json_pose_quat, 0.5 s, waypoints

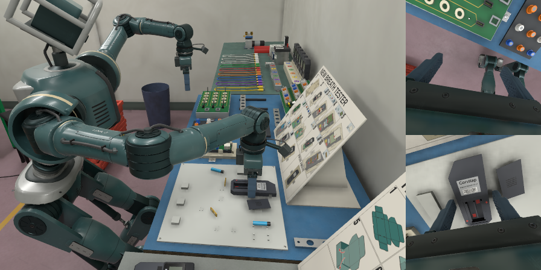R 557 -214 20, 0 0 -100, -18 -98 0, 69. L 387 343 145, 0 0 -100, 0 -100 0, 110. Base. Camera 403 -881 567, 3 87 -49, 100 -6 -5
{"right": {"position": [0.557, -0.214, 0.020], "rotation": [0.000, 0.996, -0.090, 0.000], "gripper": 0.069}, "left": {"position": [0.387, 0.343, 0.145], "rotation": [0.000, -1.000, -0.001, 0.000], "gripper": 0.110}, "base": [0.000, 0.000, 0.000]}

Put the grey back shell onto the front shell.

{"right": {"gripper": 0.051}}
